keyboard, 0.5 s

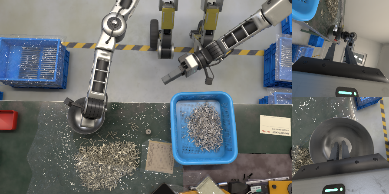R -247 999 120, -35 94 -2, 10 6 99, 10. L 73 864 236, -86 17 -48, -15 -99 -8, 31. Camera 1022, 0 98 20, 100 0 0

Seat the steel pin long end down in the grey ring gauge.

R> a1 r1 x10
